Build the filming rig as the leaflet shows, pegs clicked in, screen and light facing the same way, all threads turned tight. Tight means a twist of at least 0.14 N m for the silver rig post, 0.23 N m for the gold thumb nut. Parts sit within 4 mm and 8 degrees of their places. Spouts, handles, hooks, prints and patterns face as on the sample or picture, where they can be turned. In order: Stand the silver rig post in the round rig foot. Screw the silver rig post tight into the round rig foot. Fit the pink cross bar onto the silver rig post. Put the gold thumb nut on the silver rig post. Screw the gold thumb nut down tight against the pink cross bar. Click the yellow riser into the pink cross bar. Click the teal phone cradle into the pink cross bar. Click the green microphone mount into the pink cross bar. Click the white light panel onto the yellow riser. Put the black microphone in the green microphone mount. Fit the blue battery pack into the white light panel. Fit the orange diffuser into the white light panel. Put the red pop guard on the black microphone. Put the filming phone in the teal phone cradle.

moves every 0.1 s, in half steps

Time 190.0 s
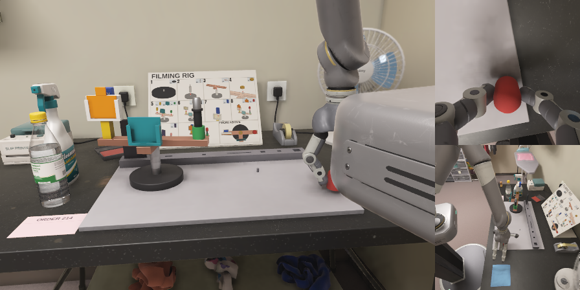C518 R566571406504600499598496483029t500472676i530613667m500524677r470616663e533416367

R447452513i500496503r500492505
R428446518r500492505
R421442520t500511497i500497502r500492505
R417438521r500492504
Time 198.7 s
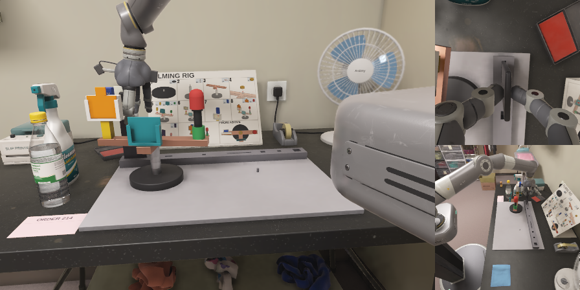C518 R435547456484598507494492599006t500484676i530625657m500513679r470620661e504458374

Rt500502499m500495498r500505496
Rt500508496i500497503m500486493r500502498
R500498500t500514494i500493506m500477488r500498502
R500488500t500516493i500491508m500475487r500493505
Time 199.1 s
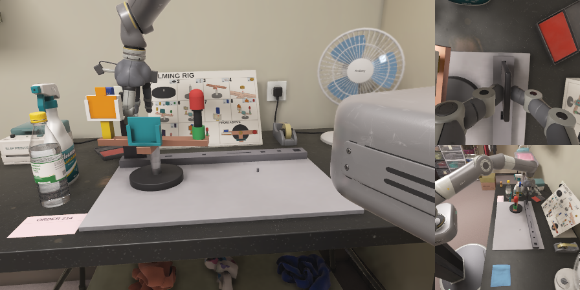C518 R435547456484598507494492599002t500485675i530622660m500511678r470619662e504458374

R500474500i500492506r500493505
R501456501t500516493i500492506m500475487r500493505
R501440501i500493505r500492505
R501422499r500492505
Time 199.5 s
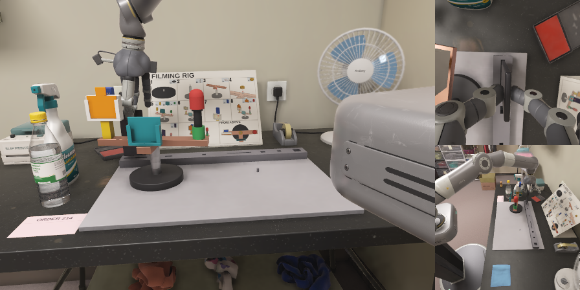C518 R435539456484598507494492599002t500485675i530608670m500511678r470610669e505454373

R501408499500496500500r500493504
R504408496500480500500i500501499r500493504
R507418493500462500500
R508436486500444500500r500495502
